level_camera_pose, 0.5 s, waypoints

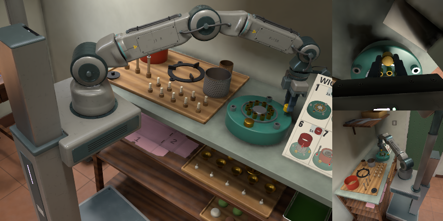R 478 671 982, 1 100 0, -1 0 -100, 27. Base. Camera 786, 3 59 81, 100 -4 0
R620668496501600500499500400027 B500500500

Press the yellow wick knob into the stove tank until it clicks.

R620669496501600500499500400017
